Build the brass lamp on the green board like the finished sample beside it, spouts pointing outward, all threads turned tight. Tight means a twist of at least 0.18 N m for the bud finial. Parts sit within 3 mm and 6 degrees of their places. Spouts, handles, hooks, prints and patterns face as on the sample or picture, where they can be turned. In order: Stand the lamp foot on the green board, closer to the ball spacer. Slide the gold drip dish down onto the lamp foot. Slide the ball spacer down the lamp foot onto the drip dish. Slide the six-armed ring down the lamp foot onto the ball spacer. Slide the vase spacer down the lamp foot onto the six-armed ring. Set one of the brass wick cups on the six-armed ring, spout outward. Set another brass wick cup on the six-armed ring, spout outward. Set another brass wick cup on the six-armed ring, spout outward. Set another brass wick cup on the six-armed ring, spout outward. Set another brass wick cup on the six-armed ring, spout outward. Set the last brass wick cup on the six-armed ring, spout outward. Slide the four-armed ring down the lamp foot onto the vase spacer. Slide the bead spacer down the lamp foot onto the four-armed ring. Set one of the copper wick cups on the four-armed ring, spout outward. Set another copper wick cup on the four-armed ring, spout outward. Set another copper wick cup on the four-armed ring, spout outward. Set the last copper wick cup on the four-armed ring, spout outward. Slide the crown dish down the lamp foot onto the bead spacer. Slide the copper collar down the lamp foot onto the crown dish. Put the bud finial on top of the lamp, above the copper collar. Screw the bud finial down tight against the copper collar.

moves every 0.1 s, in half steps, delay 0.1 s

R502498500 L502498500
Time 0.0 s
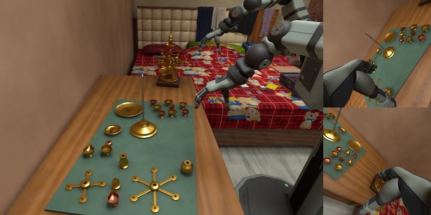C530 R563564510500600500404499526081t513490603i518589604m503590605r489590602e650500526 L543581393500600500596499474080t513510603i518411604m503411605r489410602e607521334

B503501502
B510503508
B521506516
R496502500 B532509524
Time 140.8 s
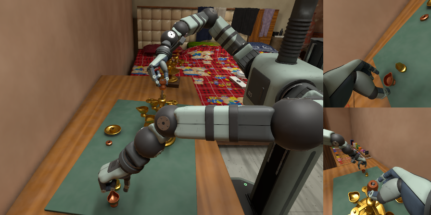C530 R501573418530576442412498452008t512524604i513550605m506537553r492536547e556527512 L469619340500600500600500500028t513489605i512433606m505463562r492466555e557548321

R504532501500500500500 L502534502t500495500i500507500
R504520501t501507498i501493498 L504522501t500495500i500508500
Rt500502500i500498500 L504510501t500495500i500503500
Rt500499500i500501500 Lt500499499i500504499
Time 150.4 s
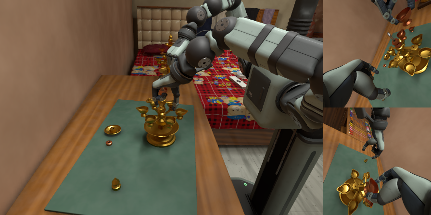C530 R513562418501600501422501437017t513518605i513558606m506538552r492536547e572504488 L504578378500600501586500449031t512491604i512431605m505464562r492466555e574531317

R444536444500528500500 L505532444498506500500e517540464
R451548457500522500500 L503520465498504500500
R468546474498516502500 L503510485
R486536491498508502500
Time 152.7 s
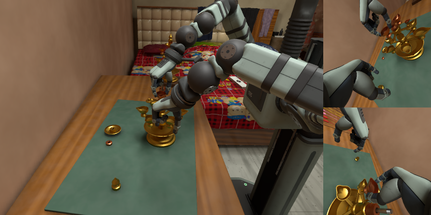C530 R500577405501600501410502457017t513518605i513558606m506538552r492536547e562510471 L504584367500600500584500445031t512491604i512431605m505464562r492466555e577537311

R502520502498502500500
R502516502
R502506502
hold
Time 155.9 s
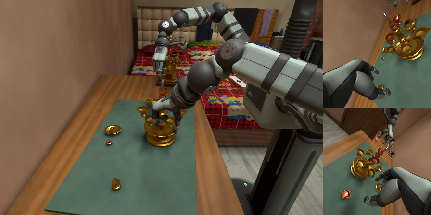C530 R500582465500600500480500402031t512510605i512569606m506536562r492533555e567522519 L504584367500600500584500445031t512491604i512431605m505464562r492466555e577537311

R475568580500462500500
R473570579500462500500
R470570575500462500500
R471574571500464500500
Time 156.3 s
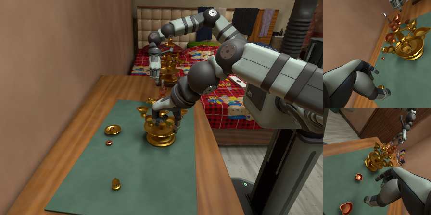C530 R494597482500600500508500400031t512510605i512569606m506536562r492533555e558529517 L504584367500600500584500445031t512491604i512431605m505464562r492466555e577537311

R474574564500468502500
R483564548500476502500
R491548528500486500500
R498524511
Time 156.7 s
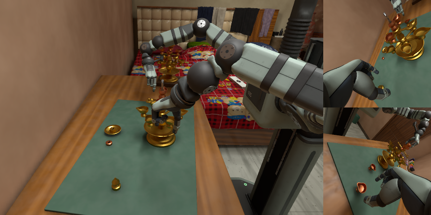C530 R489610492500600500525500403031t512510605i512569606m506536562r492533555e551538515 L504584367500600500584500445031t512491604i512431605m505464562r492466555e577537311

R500506502
R502498500500500502500
hold
hold
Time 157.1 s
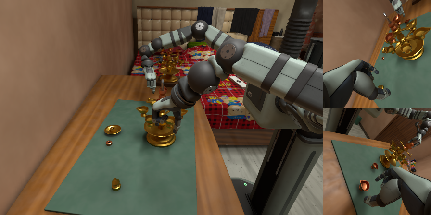C530 R489612493500600500527500404031t512510605i512569606m506536562r492533555e549540514 L504584367500600500584500445031t512491604i512431605m505464562r492466555e577537311

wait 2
R502498498
hold
R502498498
hold
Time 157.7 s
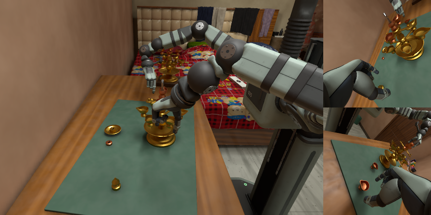C530 R489612493500600500526500404031t512510605i512569606m506536562r492533555e549540514 L504584367500600500584500445031t512491604i512431605m505464562r492466555e577537311

hold
R504508491
R508518480
R509534474
R509546474t500501500i500501500
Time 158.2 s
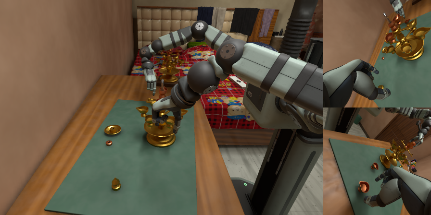C530 R490616489500600500526500404031t512510605i512569606m506536562r492533555e548541514 L504584367500600500584500445031t512491604i512431605m505464562r492466555e577537311

R507550482t500504500i500498500
R503546493
R502534500t500504500
R502522502t500504500i500497500
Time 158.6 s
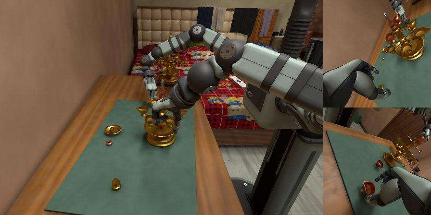C530 R490625487500600500526500404027t512513605i512568606m506536562r492533555e546545513 L504584367500600500584500445031t512491604i512431605m505464562r492466555e577537311

R504510501t500504500i500496500
Rt500505500i500494500
Rt500504500i500493500
Rt500505499i500492499
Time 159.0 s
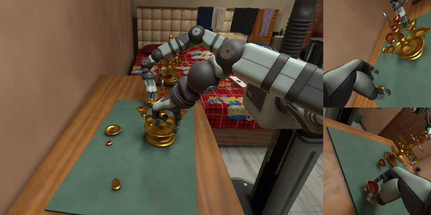C530 R490627487500600500526500404019t513518605i512562606m506536562r492533555e546546514 L504584367500600500584500445031t512491604i512431605m505464562r492466555e577537311

Rt500505499i500492499
Rt500502499i500496499
Rt500506499i501492499m500500499r500500499
R502498500t501510498i502490498m500500497r500500497
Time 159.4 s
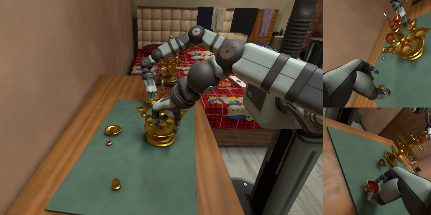C530 R490627487500600500526500404017t512518604i512559606m506536562r492533555e546546514 L504584367500600500584500445031t512491604i512431605m505464562r492466555e577537311

R502496500
R502488500i501490498m500500497
R504476497m500500497r500500498
R508458488500502500500r500500498
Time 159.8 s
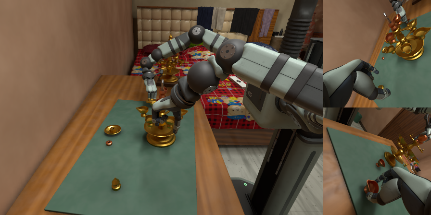C530 R490625487500600500526500404016t513519604i512559606m506536558r492534552e546545514 L504584367500600500584500445031t512491604i512431605m505464562r492466555e577537311

R515442475500506500500m500500497r500500498
R520424459500508500500
R527414450500510500500m500500497r500500498
R530412445500512500500e534454506
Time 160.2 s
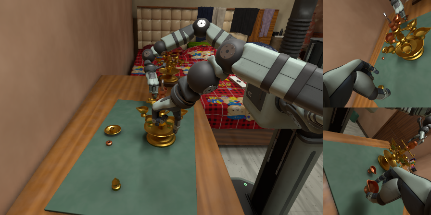C530 R494610479500600500521500402016t513518604i512558606m506536555r492534550e552534514 L504584367500600500584500445031t512491604i512431605m505464562r492466555e577537311

R529410441500512500500
R529412439500514498500m500501499r500501498
R528416435500514498500
R525420430500516500500
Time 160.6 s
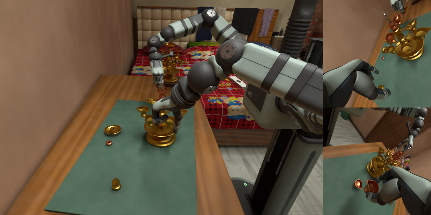C530 R500592466500600500511500401017t513518604i512558606m506537553r492534548e560525515 L504584367500600500584500445031t512491604i512431605m505464562r492466555e577537311

R524422424500516500500
R520430418500518500500m500501499r500501499
R519438413500520500500
R523448410500520500500
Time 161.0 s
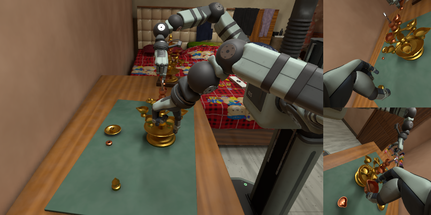C530 R504577449500600501498501400017t513518604i512558606m506538553r492535547e563519511 L504584367500600500584500445031t512491604i512431605m505464562r492466555e577537311

R526454407498518500500e496484470
R529464402498518500500e491486463 L502498502
R531476402500516500500e489486455
R531490408500516500500
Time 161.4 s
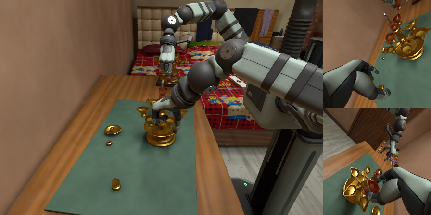C530 R510570428500600500485500401017t513518604i512558606m506538552r492535547e563515503 L504584367500600500584500445031t512491604i512431605m505464562r492466555e577537312

R526504424500512500500
R518518449498508500500
R511526475498504500500
R505518493
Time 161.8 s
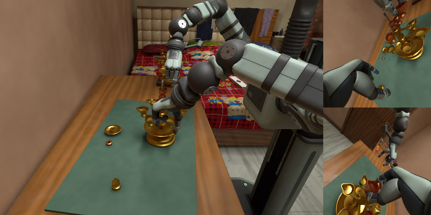C530 R514573416501600500478500402017t513518604i512558606m506538552r492535547e561514497 L504584367500600500584500445031t512491604i512431605m505464562r492466555e577537312

R502506500
Rt500509498r500501500
hold
hold
hold
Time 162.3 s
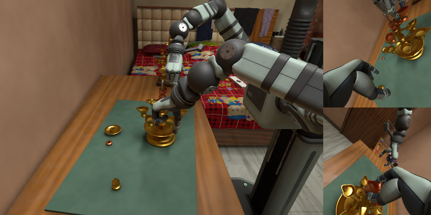C530 R514574416501600500478500402017t513518604i512558606m506538552r492536547e560515497 L504584367500600500584500445031t512491604i512431605m505464562r492466555e577537312

R503498505
hold
hold
hold
